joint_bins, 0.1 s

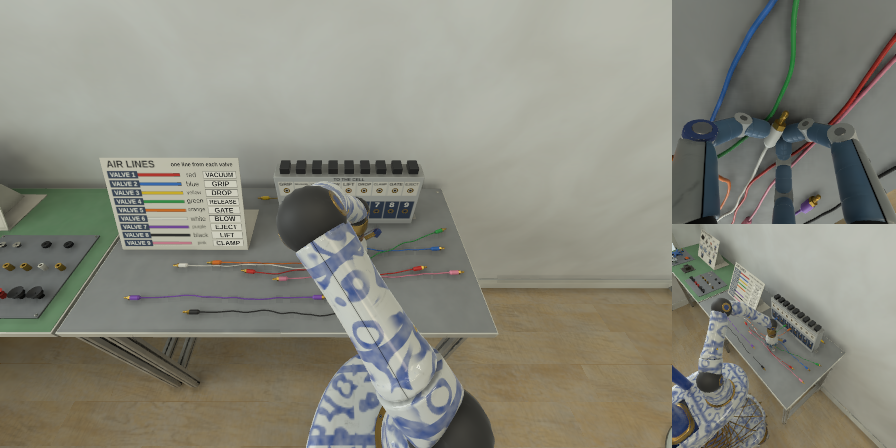R joints -46 52 -44 105 51 45 153, 503 103 852, -1 0 -100, -100 -3 1, 9, tips 0 -25 132, 7 3 134, -5 3 135. Torso joints 571. Base. Head 0 48. Camera 18 151 1594, 67 0 -74, 0 -100 0

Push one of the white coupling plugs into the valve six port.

128 128 128 128 128 128 128 0 128 130 127 126 127 126 130 127 127 128 128 128 128 128 128
